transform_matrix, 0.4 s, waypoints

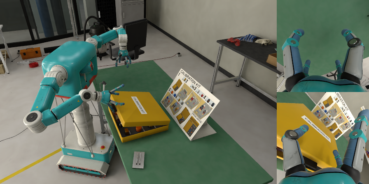R 453 -280 204, 79 50 -36, 53 -85 0, 95, tips 0 -55 123, 95 0 110, 0 54 123, -97 0 108. L 331 251 173, 0 -11 -99, -71 -70 8, 119, tips 0 66 123, 66 0 123, 0 -66 123, -66 0 123. Base. Camera 779 -1273 952, -17 81 -56, 98 20 -1
right matrix: 0.304 0.534 0.789 0.453 0.191 -0.846 0.498 -0.280 0.933 -0.001 -0.359 0.204; gripper: 0.095; thumb: 0.000 -0.055 0.123; index: 0.095 0.000 0.110; middle: 0.000 0.054 0.123; ring: -0.097 0.000 0.108
left matrix: 0.708 -0.706 0.001 0.331 -0.702 -0.703 -0.114 0.251 0.081 0.080 -0.993 0.173; gripper: 0.119; thumb: 0.000 0.066 0.123; index: 0.066 0.000 0.123; middle: 0.000 -0.066 0.123; ring: -0.066 0.000 0.123
base: 0.000 0.000 0.000

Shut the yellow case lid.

right matrix: 0.284 0.534 0.796 0.446 0.180 -0.845 0.503 -0.285 0.942 0.001 -0.336 0.184; thumb: 0.000 -0.054 0.123; index: 0.097 0.000 0.108; ring: -0.095 0.000 0.109
left matrix: 0.708 -0.706 0.001 0.331 -0.702 -0.703 -0.114 0.251 0.081 0.080 -0.993 0.172; gripper: 0.118
